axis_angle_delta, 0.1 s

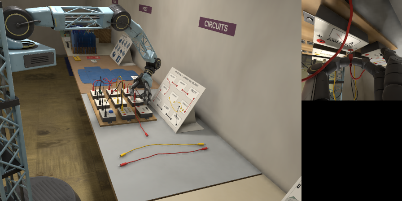R 694 -166 78, -70 -11 -71, 12 -99 3, 4, tips 0 -17 158, 30 93 177, 0 10 161, -30 94 176. Base. Camera -431 -1201 712, 72 58 -39, 65 -75 8

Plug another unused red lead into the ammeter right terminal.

position: 0.0 0.0 0.0; rotation: -0.16 0.03 0.99 0.1; gripper: 0.0; thumb: 0.0 0.9 -0.5; index: 0.0 0.0 0.1; middle: 0.0 -1.4 -0.8; ring: 0.0 -0.1 0.1
base: 0.0 0.0 0.0
